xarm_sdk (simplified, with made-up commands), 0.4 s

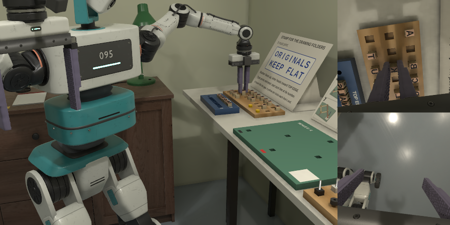R 417 -344 287, 0 0 -100, 0 -100 0, 128. L 141 745 39, 0 1 -100, 54 84 1, 16. Base. Camera 1031 -629 500, -67 67 -33, 71 70 -3
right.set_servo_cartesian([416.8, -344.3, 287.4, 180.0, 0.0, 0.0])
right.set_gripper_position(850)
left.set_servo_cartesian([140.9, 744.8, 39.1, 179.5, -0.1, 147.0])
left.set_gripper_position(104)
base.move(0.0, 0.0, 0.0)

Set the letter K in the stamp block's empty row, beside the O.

right.set_servo_cartesian([416.8, -344.5, 287.4, 180.0, 0.0, 0.0])
left.set_servo_cartesian([143.8, 719.6, 71.0, 179.5, -0.1, 147.0])
left.set_gripper_position(0)
base.move(0.0, -0.1, 0.0)
